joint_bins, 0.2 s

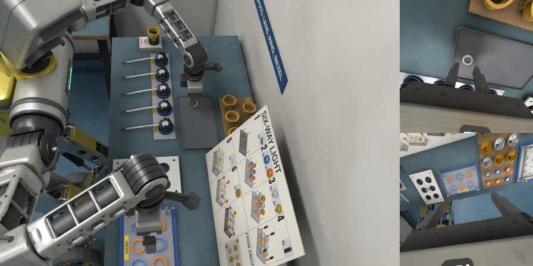R joints 14 111 9 114 -61 102 -153, 301 -390 311, 0 0 -100, 0 -100 0, 110. L joints 89 37 -105 95 87 -74 58, 461 160 40, 0 0 -100, -1 -100 0, 33. Torso joints 336. Base. Camera 318 -680 1081, 12 55 -83, 99 -11 7

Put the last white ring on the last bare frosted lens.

128 128 128 128 128 128 128 255 123 126 127 124 125 132 127 76 128 128 128 128
